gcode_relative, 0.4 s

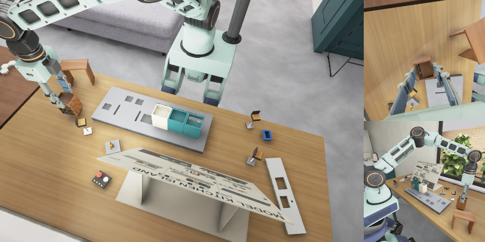R 448 -386 107, 0 0 -100, -99 -13 0, 51. Base. Camera 760 115 679, -52 -10 -85, -29 96 6

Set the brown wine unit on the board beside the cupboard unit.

G91 G1 X-7.6 Y42.9 Z25.8 A-0.1 B0.1 C17.2 S46.5
